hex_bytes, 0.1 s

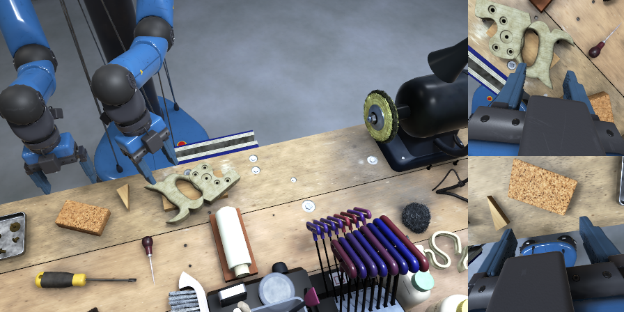R -379 745 409, 9 98 -20, -96 3 -26, 94. L -162 701 418, 26 94 -23, -67 0 -75, 56. Camera 837, 0 84 54, 100 0 0

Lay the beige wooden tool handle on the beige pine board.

800800800800800800000800800800800800800673
